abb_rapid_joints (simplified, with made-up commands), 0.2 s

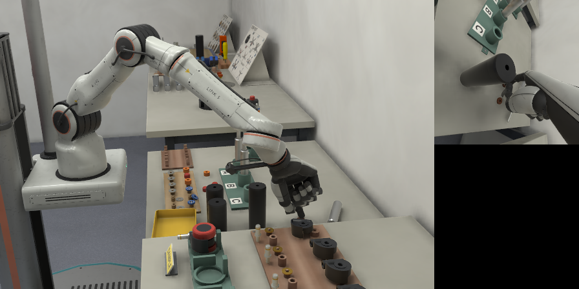R joints 39 42 80 -123 -58 58, 670 -364 45, 29 -34 -89, 45 87 -19, 0, tips 46 111 134, 41 153 173, 8 57 91, -14 53 83, -31 53 77. Torso joints 397. Base. Camera 316 -1483 701, 11 93 -35, 99 -13 -3
MoveAbsJ [39.0,42.3,80.4,-122.6,-58.3,58.1], v10, fine, tool0;
g_MoveTo 0.0;
Set_thumb [46.3,110.6,134.2];
Set_index [40.7,153.1,172.5];
Set_middle [7.6,57.4,91.2];
Set_ring [-14.1,53.4,83.3];
Set_little [-31.3,52.9,77.4];
Set_torso [397.1];
Set_base [0.0,0.0,0.0];

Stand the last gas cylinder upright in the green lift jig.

MoveAbsJ [38.8,42.3,80.4,-123.3,-57.7,58.2], v20, fine, tool0;
Set_thumb [46.3,110.6,134.4];
Set_index [41.0,150.9,173.2];
Set_middle [7.6,56.6,91.7];
Set_ring [-14.2,53.4,82.8];
Set_little [-31.0,52.9,77.3];
Set_base [0.0,-0.1,0.0];
